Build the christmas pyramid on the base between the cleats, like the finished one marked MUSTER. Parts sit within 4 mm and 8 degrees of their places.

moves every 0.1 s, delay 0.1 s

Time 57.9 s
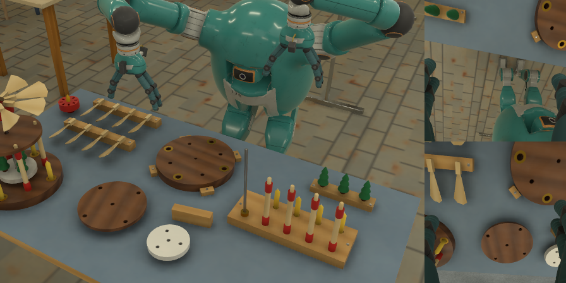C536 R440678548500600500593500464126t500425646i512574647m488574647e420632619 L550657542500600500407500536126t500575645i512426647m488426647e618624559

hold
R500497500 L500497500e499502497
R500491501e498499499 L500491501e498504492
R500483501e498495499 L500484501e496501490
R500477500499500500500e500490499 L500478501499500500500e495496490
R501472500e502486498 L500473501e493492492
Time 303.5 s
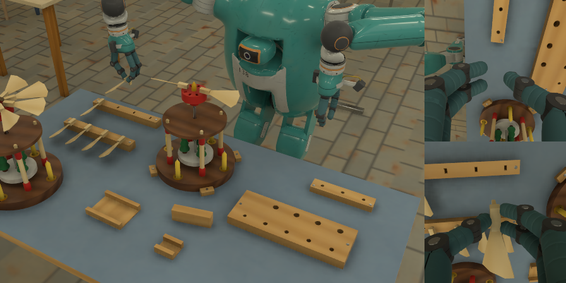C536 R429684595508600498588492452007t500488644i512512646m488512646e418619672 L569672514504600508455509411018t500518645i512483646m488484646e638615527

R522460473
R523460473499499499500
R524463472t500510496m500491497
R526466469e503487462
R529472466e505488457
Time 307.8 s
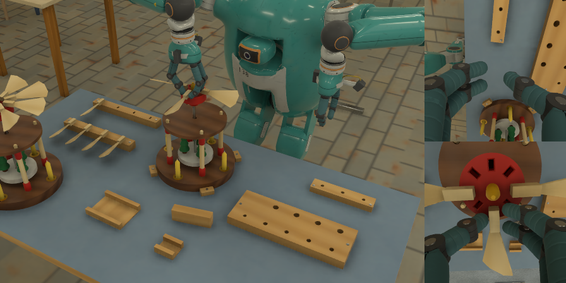C536 R479665537505600498590495457016t500483645i512516646m488516646e436614601 L569672514504600508455509411018t500518645i512483646m488484646e639615527

R497474501t500497501i500502501m500502501
R483473507t500498500m500502500
R467478513e487490521
R456482516500501499500i500501500e483491527
R452485519
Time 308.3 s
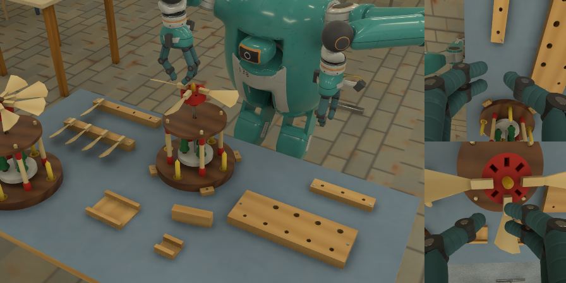C536 R472654540504600498590495457021t500480645i512518647m488519647e434610606 L569672514504600508455509411018t500518645i512483646m488484646e639615527

R452491523500501500500
R455498526
R458507530501501500500
R463515533e482507539
R468523535
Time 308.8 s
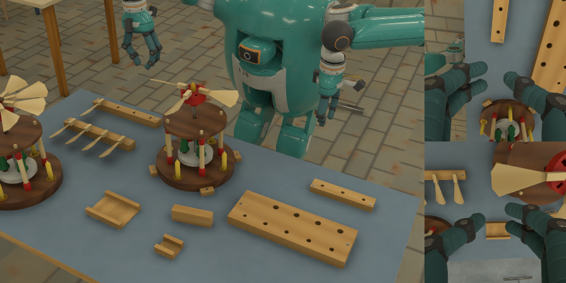C536 R447651553506600498589494456022t500480645i512519647m488519647e423611624 L569672514504600508455509411018t500518645i512483646m488484646e639615527

R472528536500501500500
R475532537
R475530537500501500500
R475529536
R476530536501501500500
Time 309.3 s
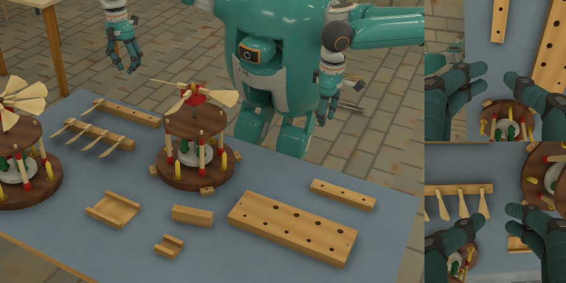C536 R431666573506600498589494454022t500480645i512519647m488519647e416617648 L569672514504600508455509411018t500518645i512483646m488484646e639615527

R476530536
R475530537500501500500
R475530537
R475530537
R475530537501501500500
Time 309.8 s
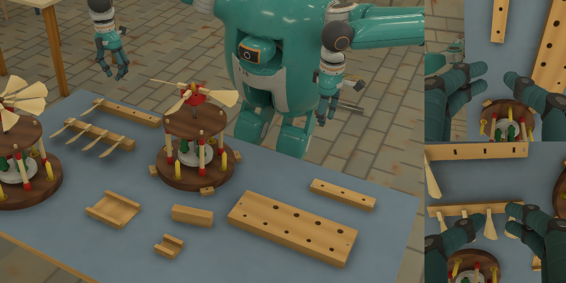C536 R418683593506600498588493453022t500480645i512519647m488519647e417620669 L569672514504600508455509411018t500518645i512483646m488484646e639615527

R475530537
R475530536500501500500
R475530536
R476530536500501500500
R477530534
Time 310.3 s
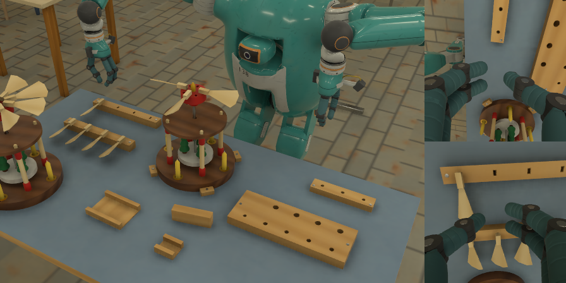C536 R404700613507600499587493452022t500480645i512519647m488519647e421620683 L569672514504600508455509411018t500518645i512483646m488484646e639615527

R482531527
R489530516
R495526507
R498519503
R500510501
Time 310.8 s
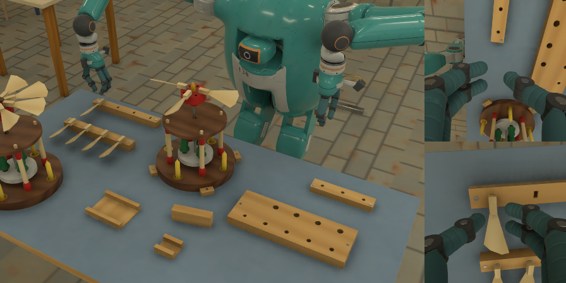C536 R396716625507600498587493451022t500480645i512519647m488519647e421621685 L569672514504600508455509411018t500518645i512483646m488484646e639615527

hold
hold
hold
R500509499
R499518499501500499500
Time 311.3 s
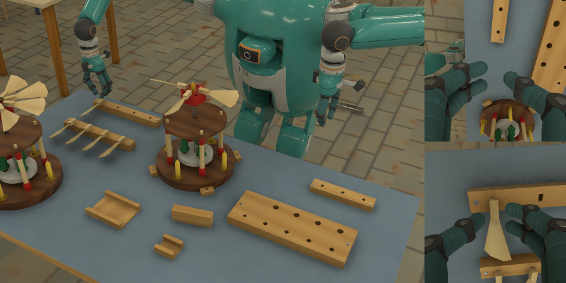C536 R396719626507600498587493451022t500480645i512519647m488519647e421622684 L569672514504600508455509411018t500518645i512483646m488484646e639615527

R499518500
R500513500
R500507501
hold
hold
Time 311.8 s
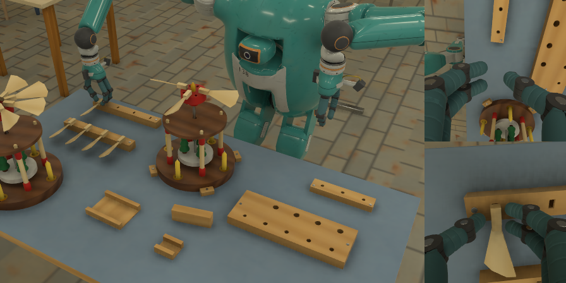C536 R396726626508600499587493451022t500480645i512519647m488519647e419625681 L569672514504600508455509411018t500518645i512483646m488484646e638615527

Rt500503500i500495500m500496500
Rt500504500m500495500
Ri500495500m500495500
Rt500504501i500496500m500496500
Rt500503499i500497499m500497499
Rt500509496i500492497m500492497
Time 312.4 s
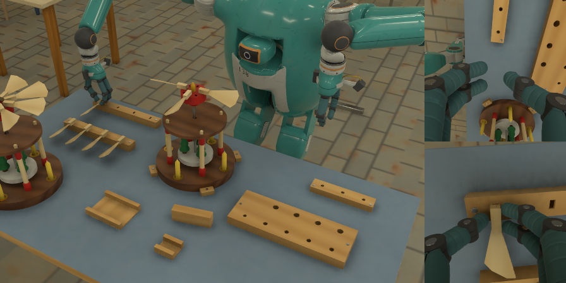C536 R396726626508600499587493451013t500484645i512514647m488514647e419625681 L569672514504600508455509411018t500518645i512483646m488484646e638615527

Rt500515492i500487494m500488494
Rt500508496i500492496m500493497
Rt500510496i500490496m500491497
Rt500513494i500488495m500489496
Rt500515493i500487495m500488495
